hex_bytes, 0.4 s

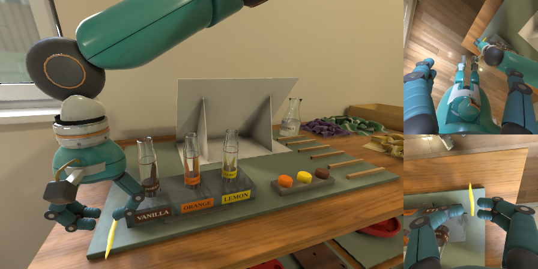R -161 234 203, -2 100 -2, -97 -2 -23, 21, tips 0 -20 129, 12 18 130, -12 18 130. L -222 -134 153, -1 100 0, 70 0 72, 126, tips 0 75 145, 12 -74 147, -12 -74 147. Base. Head -46 21. Camera 294, 0 36 93, 100 0 0

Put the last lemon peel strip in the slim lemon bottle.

7FB7F592D81D7F17DBD53800800800800800800800800800800800800800800800000800800800800800800800800800800800800800800
